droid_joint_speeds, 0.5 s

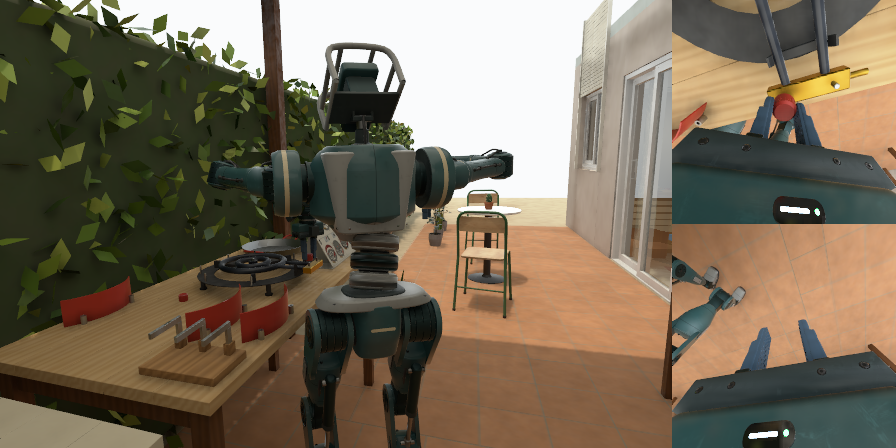R joints 102 69 -98 102 -85 92 -20, 440 -366 237, -1 0 -100, 79 -61 0, 40. L joints 96 37 -111 120 -94 73 113, 362 121 126, -1 1 -100, 51 -86 -1, 29. Torso joints 432. Base. Camera -1064 281 471, 97 -18 -16, -19 -98 -3

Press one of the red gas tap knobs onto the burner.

[0.00, 0.00, 0.00, 0.00, 0.00, 0.00, 0.00, 0.63, -0.03, 0.00, -0.02, 0.00, -0.05, -0.02, 0.01, 1.00, 0.000, 0.000, 0.000, 0.000]
